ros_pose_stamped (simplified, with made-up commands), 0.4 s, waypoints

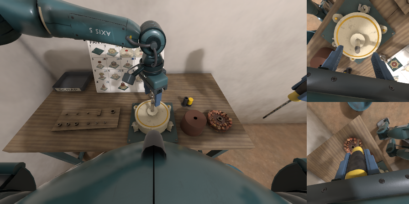R 309 -390 294, 1 3 -100, -93 35 0, 29. L 392 6 182, 0 0 -100, 86 51 0, 64. Base. Head 0 50. Camera 106 0 492, 64 0 -77, 0 -100 0
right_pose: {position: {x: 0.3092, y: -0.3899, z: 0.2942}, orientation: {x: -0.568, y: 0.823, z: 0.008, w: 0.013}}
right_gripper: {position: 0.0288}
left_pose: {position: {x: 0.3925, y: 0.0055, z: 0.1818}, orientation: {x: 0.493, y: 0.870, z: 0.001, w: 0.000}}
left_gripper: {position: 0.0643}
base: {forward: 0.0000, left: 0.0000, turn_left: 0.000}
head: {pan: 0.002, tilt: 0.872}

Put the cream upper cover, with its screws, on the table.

right_pose: {position: {x: 0.3097, y: -0.3896, z: 0.2942}, orientation: {x: -0.570, y: 0.822, z: 0.007, w: 0.012}}
right_gripper: {position: 0.0004}
left_pose: {position: {x: 0.3927, y: 0.0044, z: 0.0936}, orientation: {x: 0.493, y: 0.870, z: 0.001, w: 0.000}}
